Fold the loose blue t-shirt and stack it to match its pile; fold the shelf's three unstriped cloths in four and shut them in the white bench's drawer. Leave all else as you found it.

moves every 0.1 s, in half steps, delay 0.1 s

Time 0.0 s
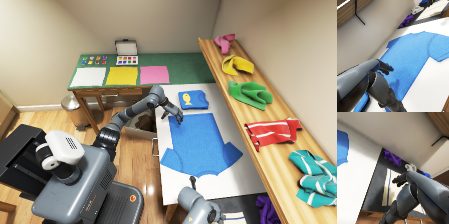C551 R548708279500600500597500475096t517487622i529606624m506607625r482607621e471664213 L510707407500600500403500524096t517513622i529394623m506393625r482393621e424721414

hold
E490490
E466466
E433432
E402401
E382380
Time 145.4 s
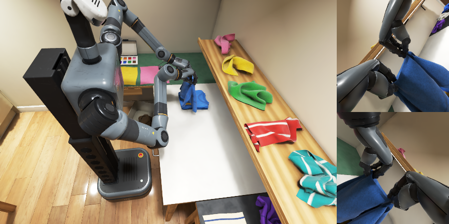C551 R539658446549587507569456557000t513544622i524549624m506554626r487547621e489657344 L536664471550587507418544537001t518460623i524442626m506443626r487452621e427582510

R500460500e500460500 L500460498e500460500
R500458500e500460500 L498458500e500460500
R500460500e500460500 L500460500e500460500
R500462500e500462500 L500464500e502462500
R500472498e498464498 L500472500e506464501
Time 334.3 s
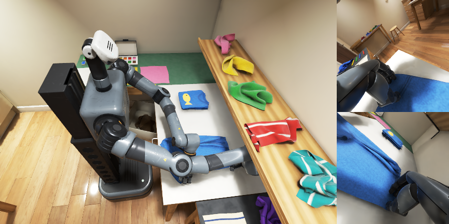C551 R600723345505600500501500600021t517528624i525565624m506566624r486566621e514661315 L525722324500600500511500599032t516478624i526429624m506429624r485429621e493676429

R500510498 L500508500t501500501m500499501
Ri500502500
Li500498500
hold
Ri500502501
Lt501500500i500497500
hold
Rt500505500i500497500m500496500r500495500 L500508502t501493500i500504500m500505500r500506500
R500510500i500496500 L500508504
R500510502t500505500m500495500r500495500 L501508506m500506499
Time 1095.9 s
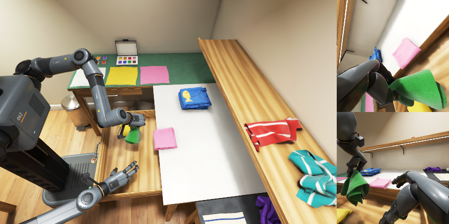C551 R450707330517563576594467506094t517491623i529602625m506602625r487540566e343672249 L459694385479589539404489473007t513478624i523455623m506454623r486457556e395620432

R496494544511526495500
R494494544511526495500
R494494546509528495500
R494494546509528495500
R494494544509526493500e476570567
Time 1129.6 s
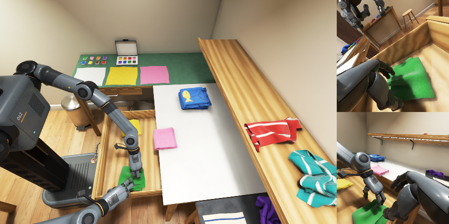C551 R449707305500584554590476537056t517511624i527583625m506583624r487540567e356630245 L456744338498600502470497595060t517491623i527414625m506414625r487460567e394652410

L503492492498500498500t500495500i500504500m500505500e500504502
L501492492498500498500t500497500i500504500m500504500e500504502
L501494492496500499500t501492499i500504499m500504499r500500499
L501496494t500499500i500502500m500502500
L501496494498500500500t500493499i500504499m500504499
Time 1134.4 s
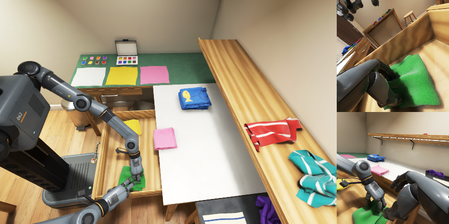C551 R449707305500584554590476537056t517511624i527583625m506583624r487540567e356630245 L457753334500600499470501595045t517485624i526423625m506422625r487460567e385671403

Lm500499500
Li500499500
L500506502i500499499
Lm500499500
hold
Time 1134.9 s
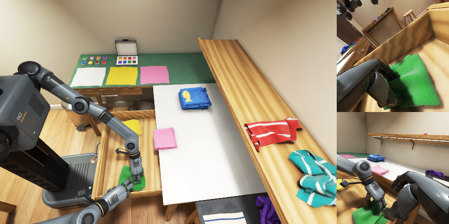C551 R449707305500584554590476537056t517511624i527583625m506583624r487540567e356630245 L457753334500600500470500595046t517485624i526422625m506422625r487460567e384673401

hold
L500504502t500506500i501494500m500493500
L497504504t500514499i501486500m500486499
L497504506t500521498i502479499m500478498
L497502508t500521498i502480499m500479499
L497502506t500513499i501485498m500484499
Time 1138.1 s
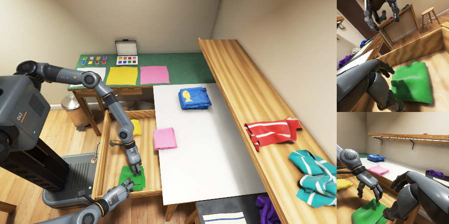C551 R449707305500584554590476537056t517511624i527583625m506583624r487540567e356630245 L454737344501599489444510582079t517502623i528406625m506405624r487460567e396643431

L479470537490472501500
L478472539490474501500
L479474537492478503500
L481478534493482503500
L484482528494484501500
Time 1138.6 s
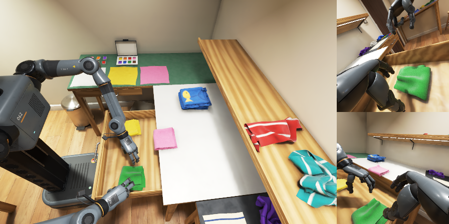C551 R449707305500584554590476537056t517511624i527583625m506583624r487540567e356630245 L448729354503598481426516565079t517502623i528406625m506405624r487460567e394632443

L490490517
L495496505500498500500
L500500500
hold
hold
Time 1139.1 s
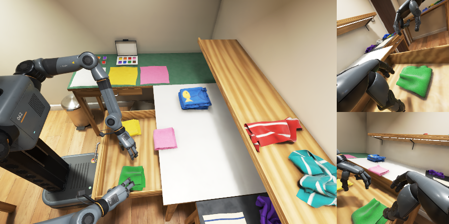C551 R449707305500584554590476537056t517511624i527583625m506583624r487540567e356630245 L446727356505598479422517560079t517502623i528406625m506405624r487460567e394631445

hold
L507500493500504498500t500493500i500504499m500506500
L514502484502506498500t500487500i499510499m500511500
L519504480503508496500t500486500i499511500m500512500
L521506479503510496500t500487500i499513500m500512500
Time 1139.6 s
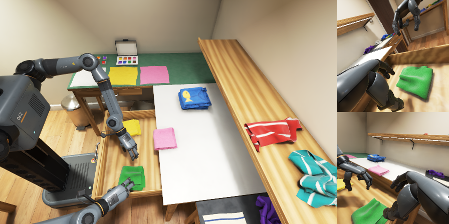C551 R449707305500584554590476537056t517511624i527583625m506583624r487540567e356630245 L449728354505598480425517564060t517491623i527414624m506415624r487460567e394633443

L521506479503510496500t500489500i499513500m500512500
L523506477505510495500t500490500i499512500m500512500
L524508475505512495500t500491500i499512500m500512500
L521510477503512494500t500491500i499511500m500512500
L521512479503512494500t500491500i500505500m500505500
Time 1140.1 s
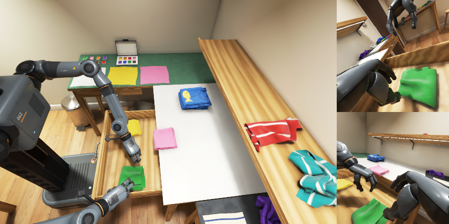C551 R449707305500584554590476537056t517511624i527583625m506583624r487540567e356630245 L455730347507598483433518572026t517476623i525433625m506433625r487460567e396639436

L521512479505514495500t500492500i500505500m500505500
L517512480505516493500t500498499m500503499r500500499
L515514482505514493500t501487496i499510498m500509497r500500497
L512516486505514493500t500498500i500501500m500501500r500500499
L508516489505516493500t501490498i500505499m500504499r500500499
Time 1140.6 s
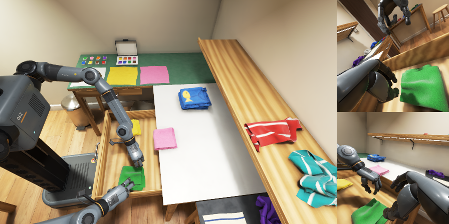C551 R449707305500584554590476537056t517511624i527583625m506583624r487540567e356630245 L460734342511598487445517582005t517464621i525442624m506442623r487460565e396648430

L505516495503516494500t500506502i500497501m500497502r500500502
L501520496503516494500t500504501
L498520498503516492500i500497501r500500501
L496522497503516492500
L496524499503514494500i500499500
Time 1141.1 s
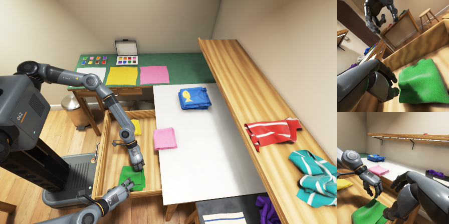C551 R449707305500584554590476537056t517511624i527583625m506583624r487540567e356630245 L461740341515598488459517590012t517468623i525439625m506439625r487460567e394657429

L496524499503514494500
L498522500503514494500
L498522500501512496500
L498522502501506496500
L498520502
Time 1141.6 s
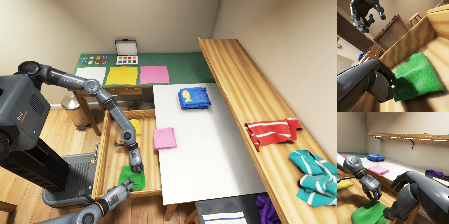C551 R449707305500584554590476537056t517511624i527583625m506583624r487540567e356630245 L460746341518598488470517594013t517468623i525438625m506439625r487460567e392665427

L500518500500500500500
L500516500
L500514500
L500512500
hold
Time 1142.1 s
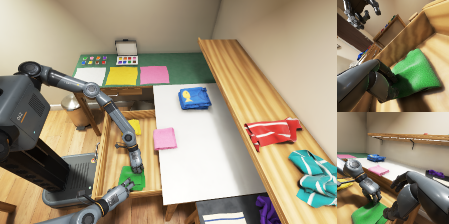C551 R449707305500584554590476537056t517511624i527583625m506583624r487540567e356630245 L460751341518598488470517594013t517468623i525438625m506439625r487460567e390668425

L500502500
hold
hold
hold
L500504500
L500508498
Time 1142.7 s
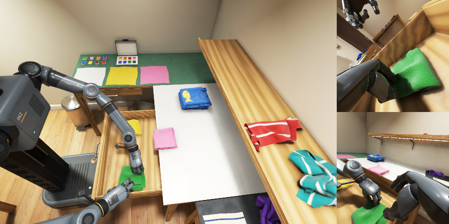C551 R449707305500584554590476537056t517511624i527583625m506583624r487540567e356630245 L460751341518598488470517594013t517468623i525438625m506439625r487460567e390669425

L500508498
L500506500
L500502500
Lt500500501
hold
L500502500
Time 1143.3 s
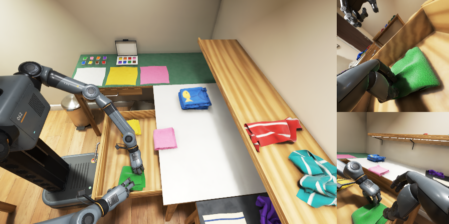C551 R449707305500584554590476537056t517511624i527583625m506583624r487540567e356630245 L460752341518598488470517594013t517468624i525438625m506439625r487460567e389670424

hold
L500502500
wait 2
Lt499502500i500498500m500498500
L500502498t499509500i501491500m500492500
L503502494502500500500t500516499i502484500m500487500
L503502492504500501500t500523498i502477499m500483500
L503500494504500501500t501528497i503473498m500482500
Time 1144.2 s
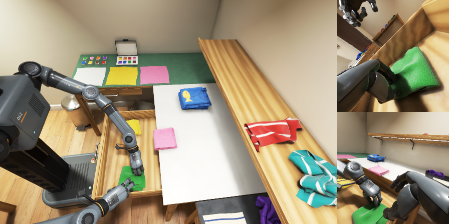C551 R449707305500584554590476537056t517511624i527583625m506583624r487540567e356630245 L461753340518598489470516594032t517478624i526428624m506429625r487460567e389670421

L501500492504500501500t500521499i503472497m500482500
L503500492t500514501i503473496m500483500
L503500494502500500500t500504502i502480496
L501500494t500501501
L501500492502500500500i500504502
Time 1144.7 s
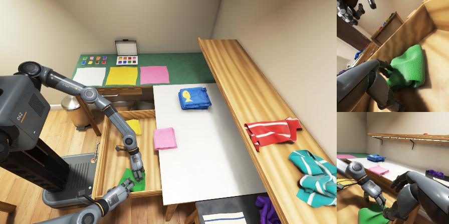C551 R449707305500584554590476537056t517511624i527583625m506583624r487540567e356630245 L461753338518598492470513595090t517503624i530389620m506405625r487460567e389670418

L503500494i499513505
L503500494502500500500i499514505
L501502492504500501500i499510503
L503500494i499506501
L503500494i500504501
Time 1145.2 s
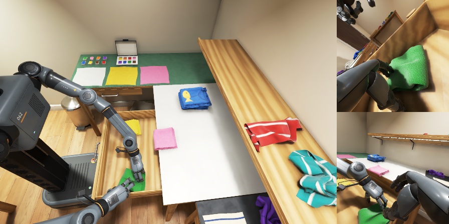C551 R449707305500584554590476537056t517511624i527583625m506583624r487540567e356630245 L462753336517598494470511595083t517503624i528402625m506404625r487460567e389670414

L503502494502500500500i500503500
L501502494i500502500
L501500492502500502500
L503502494
L501502492502500500500i500499500
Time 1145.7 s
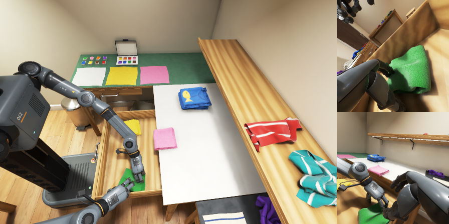C551 R449707305500584554590476537056t517511624i527583625m506583624r487540567e356630245 L462753335516599495470510595081t517503623i528406625m506404625r487460567e387671409

L503502494
L503500492i500498500
L501502494502498500500
L501502492i500498500
L503500494502500500500
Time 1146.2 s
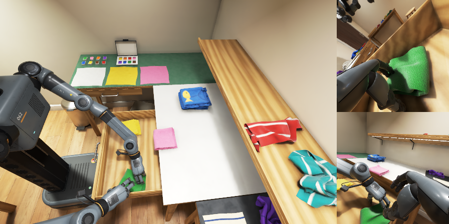C551 R449707305500584554590476537056t517511624i527583625m506583624r487540567e356630245 L463754333516599496469509595082t517503623i528405625m506404625r487460567e384673404

L501500496
L500502498
Li500498499
hold
hold
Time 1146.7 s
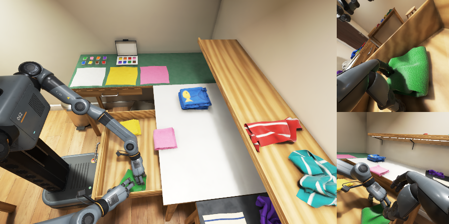C551 R449707305500584554590476537056t517511624i527583625m506583624r487540567e356630245 L463754333516599496469508595082t517503623i528404625m506404625r487460567e382675401

L500496500
L500488500i500499500
L500482502500498502500
L500478502499496504500
L500474502i500501500
